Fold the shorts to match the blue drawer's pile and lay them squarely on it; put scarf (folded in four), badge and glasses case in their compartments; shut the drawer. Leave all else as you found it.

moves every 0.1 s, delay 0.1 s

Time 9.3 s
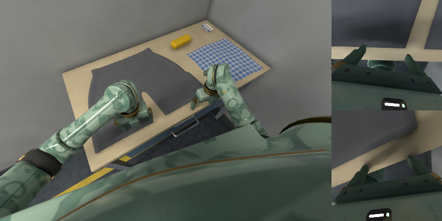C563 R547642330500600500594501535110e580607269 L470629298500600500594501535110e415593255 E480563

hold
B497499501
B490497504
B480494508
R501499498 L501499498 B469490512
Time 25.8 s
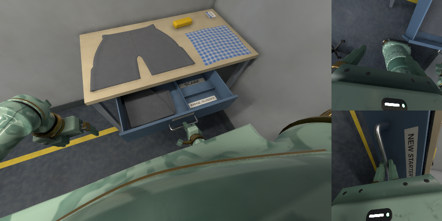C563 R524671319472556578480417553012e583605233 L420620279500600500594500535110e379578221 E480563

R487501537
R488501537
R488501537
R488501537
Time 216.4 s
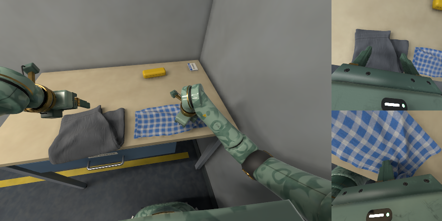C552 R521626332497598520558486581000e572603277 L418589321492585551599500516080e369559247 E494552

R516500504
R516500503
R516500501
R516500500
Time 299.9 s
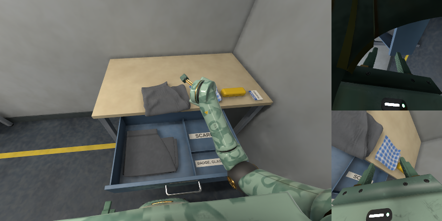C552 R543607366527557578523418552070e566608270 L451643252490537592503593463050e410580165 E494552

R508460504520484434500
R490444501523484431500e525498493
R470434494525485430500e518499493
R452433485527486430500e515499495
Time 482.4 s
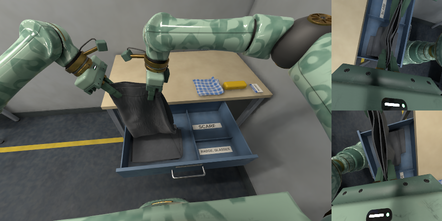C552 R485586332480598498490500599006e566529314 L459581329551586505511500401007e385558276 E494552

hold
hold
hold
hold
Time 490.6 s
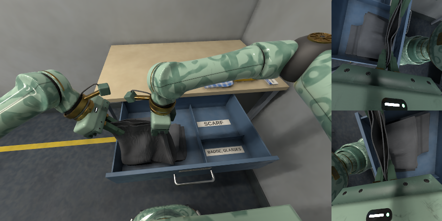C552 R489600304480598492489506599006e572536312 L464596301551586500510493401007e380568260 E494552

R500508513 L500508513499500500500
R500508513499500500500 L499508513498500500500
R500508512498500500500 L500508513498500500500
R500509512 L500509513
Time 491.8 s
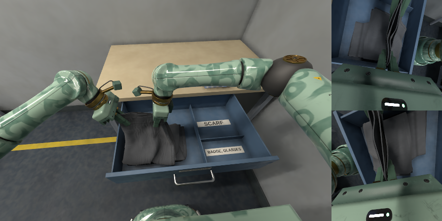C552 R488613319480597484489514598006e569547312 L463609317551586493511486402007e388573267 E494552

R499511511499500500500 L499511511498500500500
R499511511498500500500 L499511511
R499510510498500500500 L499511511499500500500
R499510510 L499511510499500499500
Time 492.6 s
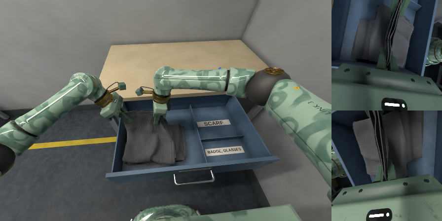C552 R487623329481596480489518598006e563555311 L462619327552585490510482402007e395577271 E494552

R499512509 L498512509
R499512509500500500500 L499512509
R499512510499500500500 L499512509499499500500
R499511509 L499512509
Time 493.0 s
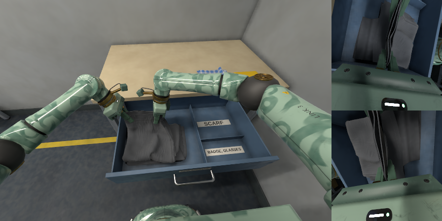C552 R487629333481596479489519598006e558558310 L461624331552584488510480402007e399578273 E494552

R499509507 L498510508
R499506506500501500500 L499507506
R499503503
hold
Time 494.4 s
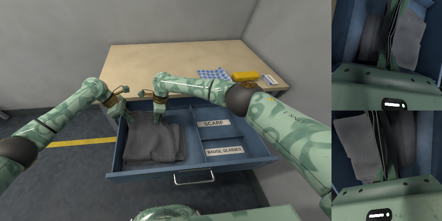C552 R486636338482596478488520597006e551563308 L461632336553584488511480403007e404580276 E494552

R499510506499499500500 L499510505499498501500
R500509506 L499510505
R500510505500499500500 L499510504
R499510505 L500510504500499499500
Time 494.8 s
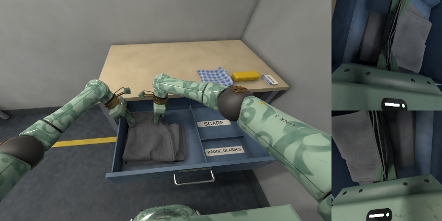C552 R486641341482596477487521597006e546566306 L460637338552585488513479403007e407581277 E494552

R499510505500499499500 L499510504
R499510505500498499500 L498510503500499500500
R499508504 L499508502500499500500
R500505503500499500513 L500506502500499500513
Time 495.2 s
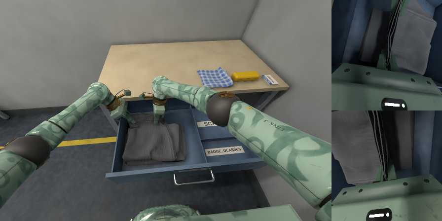C552 R485645343483596476485522596006e537567303 L460641340553584489514478403007e410582277 E494552

R500503501
L500501500
hold
R501499500500500499520 L500500500500500500520
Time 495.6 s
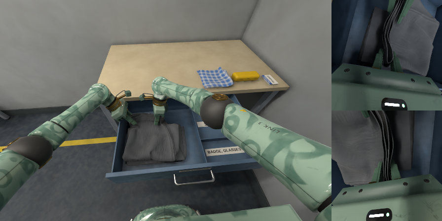C552 R485646343483596476484522596019e535567302 L460642340553584489515478404020e410583278 E494552

L500499500
R500499500500501500520 L500498500500500500520
R499497499 L501497499
R500495499501500500520 L501496499500500500520
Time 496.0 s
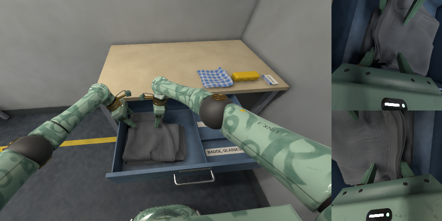C552 R485645343484596476485522596060e535567302 L460641340553584489515478404060e410582278 E494552

R501494500 L500494499
R500494500 L500494500
L500496500
hold
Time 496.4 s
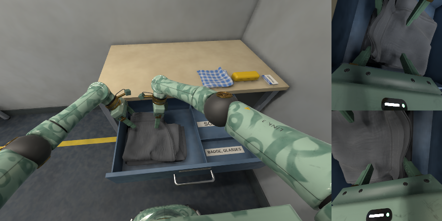C552 R485643343484596476485521597080e537567303 L460640340553584489515478404080e410582278 E494552

hold
hold
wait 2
R500498499500500500530 L500498499500500500530
R500496499 L500497499
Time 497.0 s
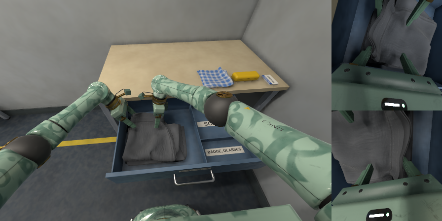C552 R485643343484596476485521597080e538567303 L460640340553584489515478404080e409582278 E494552

R501492500 L500493500
R500488500 L500489501
R500480499 L500483501
R501474499 L500478500
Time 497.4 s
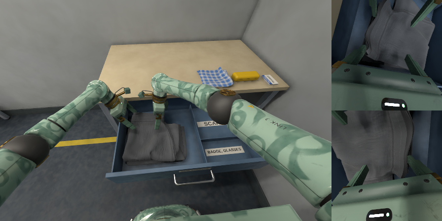C552 R485640343484596476485521597110e541564305 L460636340553584489515478404110e408580278 E494552

R501471498e517484510 L500475500
R502472497e516483509 L500475499
R504474496500500501500 L500476497
R507475495501500501500 L498476495501500501500
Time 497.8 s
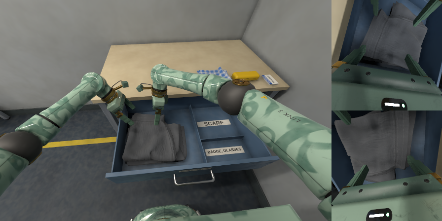C552 R486628342484596477485521597110e550558309 L460626340553584489515478404110e404577278 E494552

R510478492503501500500 L496478492503501503500
R513479489504501500500 L495479491504502505500
R515480488504501501500 L494480489504502506500
R516480488505501501500 L493480488504502506500
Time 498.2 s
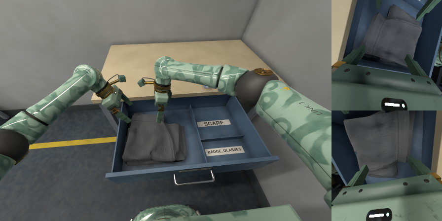C552 R491618339483597482486516598110e563552311 L458617337548587492515483402110e398573276 E494552

R516482488505501501500 L492481487504502506500
R517482488504501501494 L492480488504502506495
R518483488503501501500 L491481489503502505500
R519483490503500500487 L490481489502501505493
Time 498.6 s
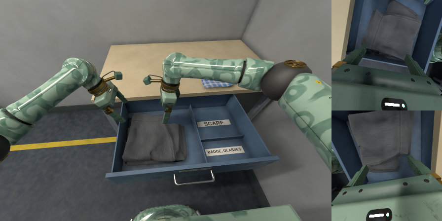C552 R498611334481598489488509599110e576547311 L454609332540592497513491401105e392568274 E494552

R520483490502500500500 L489481489502501505500
R521484491502501500480 L489481489502501505493
R522485491502501500500 L488480490502501504500
R522484492502500500494 L487480490502501504493
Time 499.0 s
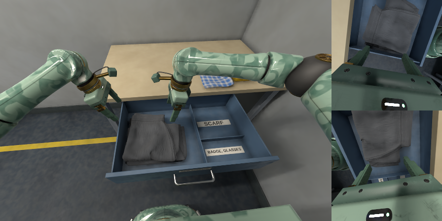C552 R506604330480598493489504599090e586543308 L449601328533594500512495401091e386562272 E494552

R522484491502500500500 L487481490502501505500
R521484491502500500496 L488482490502501505496
R518487493 L491484492501501504500
R513491495501501500500 L493488494501501503500
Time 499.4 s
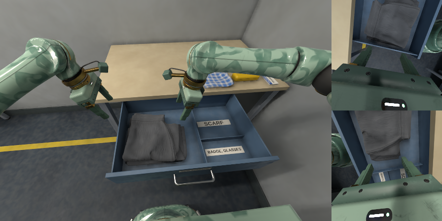C552 R516597327480598497489501599080e596539304 L444593324527596502511499401080e382556270 E494552

R507495497 L496494497
R502498499500500500500
hold
hold
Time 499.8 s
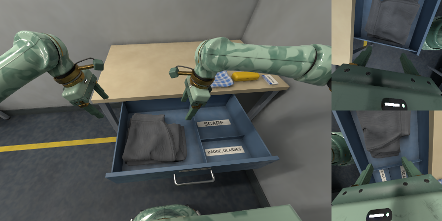C552 R518596326480598498490500599080e598538303 L443591323525597503511500401080e381555270 E494552

R498501497500503499500 L500499499
R495503495499507499500
R492506494499511498500e493495504
R490507493498513498497
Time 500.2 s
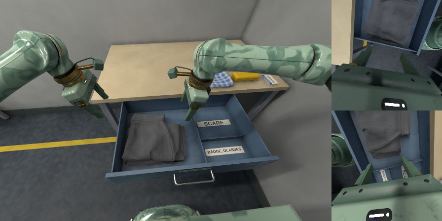C552 R517597325481598498497501600080e596537304 L443591323525597503511500401080e381555270 E494552

R489507492498515498500
R489508491498515498500
R490508491498515498500
R490508492498514498500
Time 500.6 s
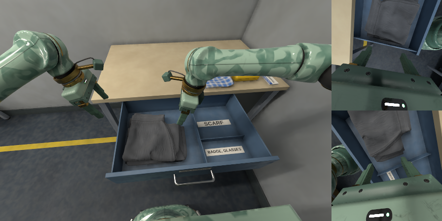C552 R512600321484599499519504598077e591536307 L443591323525597503511500401080e381555269 E494552

R489507492498514498500
R490507491498515497497
R490507491499515497500
R490508491499514498500
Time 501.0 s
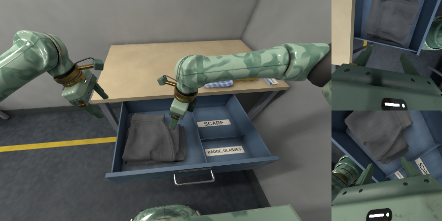C552 R508604318488599500540505591074e584535309 L443591323525597503511500401080e381555269 E494552

R490508491498514498500
R489508492498515498497
R489507492498515498500
R490507491498514498500
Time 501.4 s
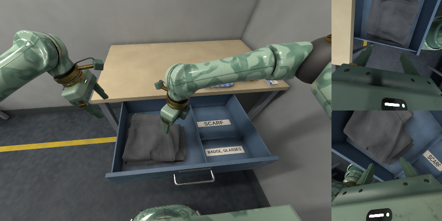C552 R503607314491600500559506580071e578535311 L443591323525597503511500401080e381555269 E494552

R490508491498514498500
R489510491498515498500
R488513490498515498500
R488514490498514498500
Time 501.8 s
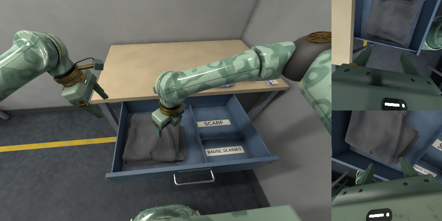C552 R499612311494600498576506565071e570535312 L443591323525597503511500401080e381555269 E494552

R489516489498514498500
R488517488498515498500
R488517489499515498500
R488516489499514498500
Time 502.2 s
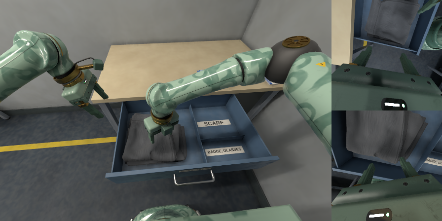C552 R494619306497600496588504547071e562538313 L443591323525597503511500401080e381555269 E494552

R488517489498515498500
R488517489498515498500
R488517489498515498500
R488516489498514498500
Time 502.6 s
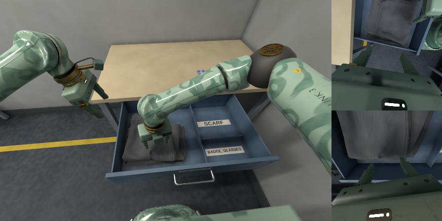C552 R489626302499600494596502526071e554542312 L443591323525597503511500401080e381555269 E494552

R490513491499511498500
R493510493499508499500
R496505496499505500500
R499501499500502500500
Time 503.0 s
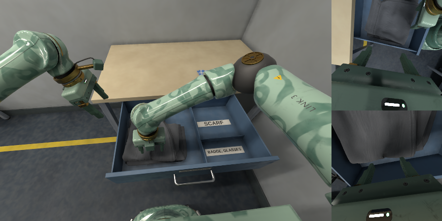C552 R485632298501600492599500511071e549545311 L443591323525597503511500401080e381555269 E494552

hold
hold
hold
R500501500500501500500
R500504501500502500500
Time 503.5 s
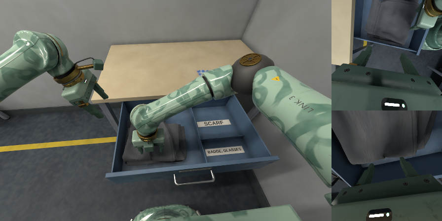C552 R485632298501600492599500510071e549545311 L443591323525597503511500401080e381555269 E494552

R500506501500502500500
R500506500500503500500
R500505500500503500500
R500505500500503500500
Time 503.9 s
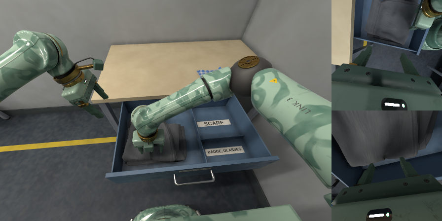C552 R485634299501600492600500506071e548547311 L443591323525597503511500401080e381555269 E494552

R500505500
R501505500500502500500
R501505501500503500500
R500505501501503499500
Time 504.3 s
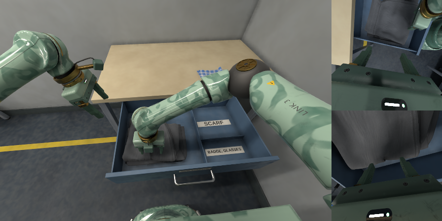C552 R485637299501600492600500503071e548548311 L443591323525597503511500401080e381555269 E494552

R500505501501503499500
R500505500500503500500
R500505500
R500506500500501500500
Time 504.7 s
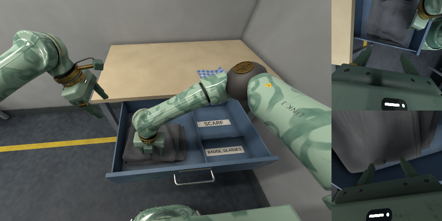C552 R485639299501600492600499499071e548550311 L443591323525597503511500401080e381555269 E494552

R500506500500501500500
R500505500500502500500
R501505500
R501505500
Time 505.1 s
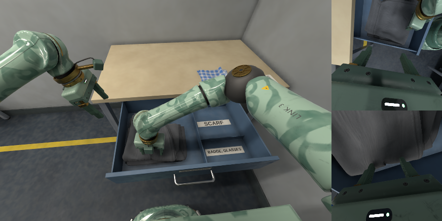C552 R485642299501600492600499497071e547552310 L443591323525597503511500401080e381555269 E494552

R500505500
R500505500
R500506499
R500506499
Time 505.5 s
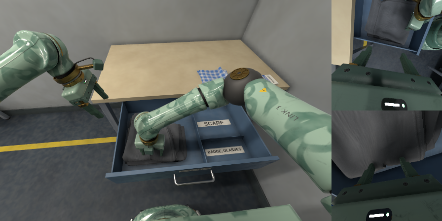C552 R485644300501600492600499496071e547554310 L443591323525597503511500401080e381555269 E494552

R500505500
R500505500
R500505500500500500497
R501505499500500500496
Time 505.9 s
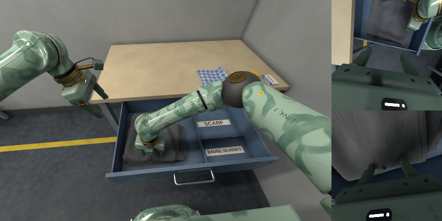C552 R485647299501600492600499497070e546555309 L443591323525597503511500401080e381555269 E494552

R500505499
R500506500501500500503
R500506500
R500498499500500500500
